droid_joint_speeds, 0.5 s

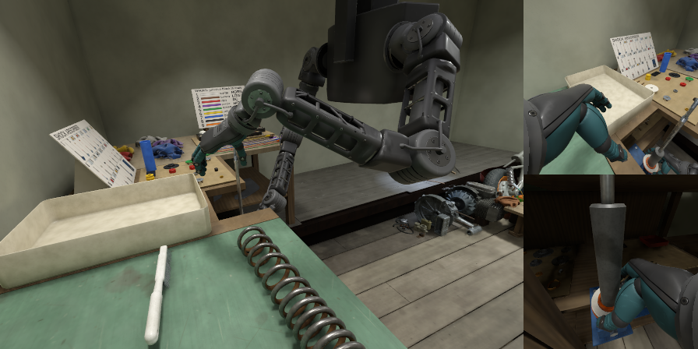R joints 17 11 -63 60 -35 -37 132, 503 -22 590, 28 47 -84, 86 -50 0, 44, tips 15 7 125, 15 88 125, 6 45 63, -10 43 56. L joints 31 27 -17 99 59 -79 16, 579 145 1002, -16 -47 -87, -94 34 0, 84, tips 15 3 124, 21 -96 126, 4 -96 126, -12 -97 122. Torso joints 373. Base. Camera 703 733 1182, -33 -88 -35, -92 38 -7

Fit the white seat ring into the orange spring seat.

[0.00, 0.00, 0.00, 0.00, 0.00, 0.00, 0.00, 0.48, -0.001, -0.045, 0.002, -0.003, 0.046, 0.002, 0.000, 0.000, 0.000, 0.000, 0.000, 0.000, 0.00, 0.00, 0.00, 0.00, 0.00, 0.00, 0.00, 0.13, 0.000, 0.000, 0.000, 0.000, 0.000, 0.000, 0.000, 0.000, 0.000, 0.000, 0.000, 0.000, 0.000, 0.000, 0.000, 0.000]
